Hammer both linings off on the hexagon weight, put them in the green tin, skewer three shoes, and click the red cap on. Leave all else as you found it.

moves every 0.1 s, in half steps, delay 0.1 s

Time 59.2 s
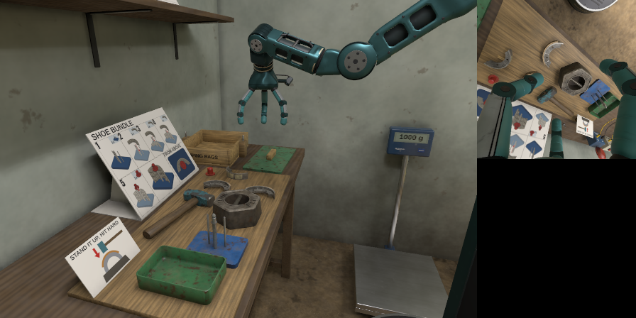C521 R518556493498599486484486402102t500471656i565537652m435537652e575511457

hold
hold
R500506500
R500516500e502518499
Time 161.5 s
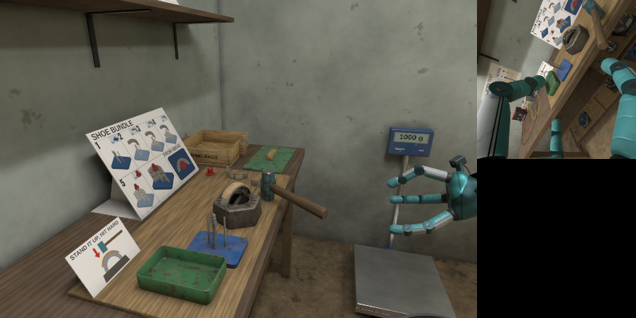C521 R584576394410519540517598491105t500473652i567539652m433539653e663572429

B466499519
B477499514
B489500507
hold
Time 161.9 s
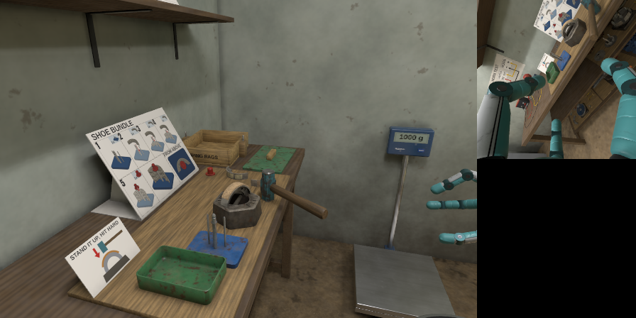C521 R599576387408519535517598492105t500473652i567539652m433539653e679572426

hold
R496502502
hold
hold
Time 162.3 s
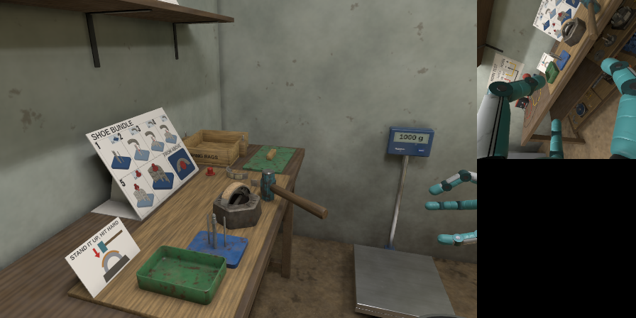C521 R598577388408520535518598492105t500473652i567539652m433539653e679572426

hold
hold
hold
hold
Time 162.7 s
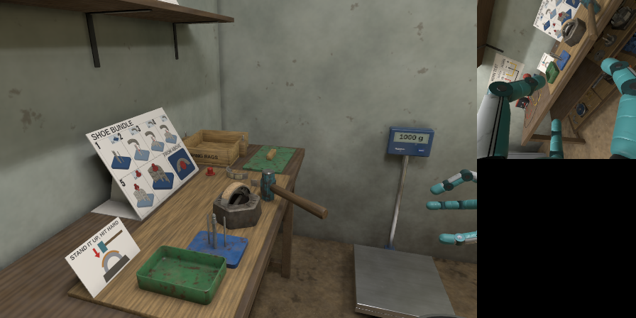C521 R599577388408520535518598492105t500473652i567539652m433539653e679572427

R501500502498500501500t500496501i495497501m505497501
R495496507487502506500t500469500i484491500m517490500
R487494515473504513500t500465500i489493500m512493500
R480492523459506520500
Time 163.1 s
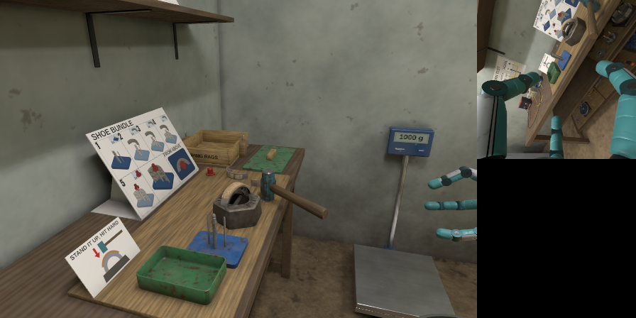C521 R598576389408519534515598485101t500455654i557533653m443533653e679572426

R476492529448508525500
R474490533441510526500
R474488534440510527500
R473488535439510529500
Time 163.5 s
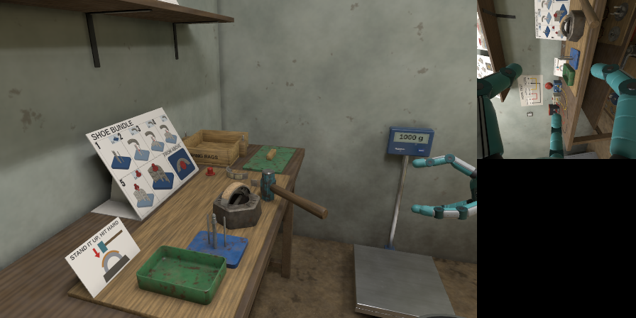C521 R592574395407515533496585448109t500437653i554531653m446531653e678572424

R473490535440510529500
R472490534440512529500
R472488534440512529500
R474488533440510529500
